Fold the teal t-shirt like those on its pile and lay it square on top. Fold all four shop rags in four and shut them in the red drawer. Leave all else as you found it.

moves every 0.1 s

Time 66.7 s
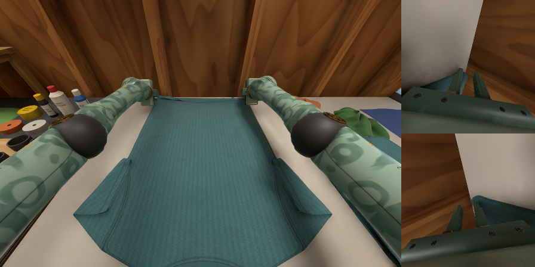C543 R556593417500556583500583444028e559553299 L437593417500556583500417556027e437554299 E500543

R519494500e509497500 L481493499
R516493499500500500506e517499500 L483491498500500500506e475499498
R511488495499500500500 L489487493499500500500
R505483489498500500500 L496484487498500500500
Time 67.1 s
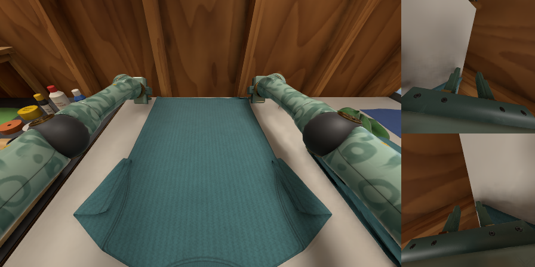C543 R563590416500556583500583444036e567552299 L431590416500556583500417556037e426553298 E500543

R502480484498500500506 L498481484498500500506
R501477480498500500500 L499477481498500500500
R501473477497500500507 L499473478497500500506
R501469475496500500500 L498470475496500500500
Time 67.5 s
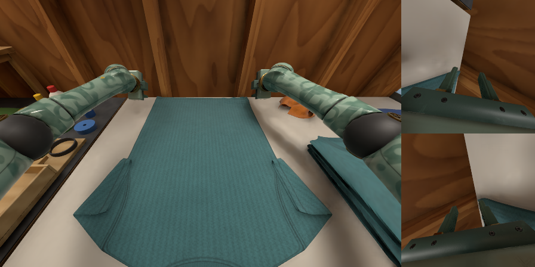C543 R564581409501559581500581441049e585550295 L430581408499559581500419559049e411550294 E500543

R501468474496499501506 L498469475496500499507e474483490
R501468474496499501500 L498470475496501499500
R502469474496500500500e521482490 L499469476496501500500
R505472469495500500500 L495473470495500500500
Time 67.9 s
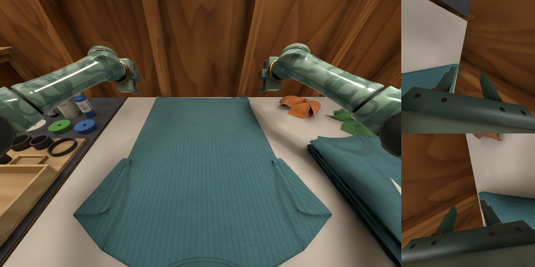C543 R564569398500563577500577437055e595544291 L430569398500563577500423563056e401544290 E500543

R510477462494500500500 L489477463494500500500
R513481457493499500500 L486481458493500500500
R514482456492499500503 L486482456492500500503
R514483456492500501500 L485482456492500500500
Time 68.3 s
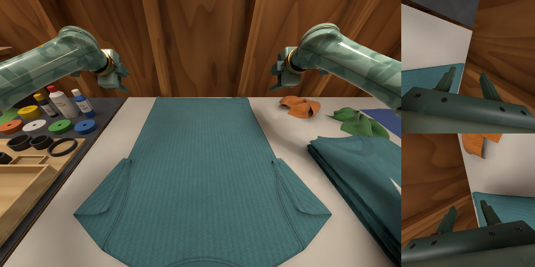C543 R569561382500570572501572430058e607539283 L425561382499570572500428570059e389539282 E500543

R514482457492500501500 L485482457492500500500
R514482456492500500500 L485482456492500500500
R514481456492499500500e520484478 L486482456492500500500e480485476
R514482456492499500500 L486482456492501500500
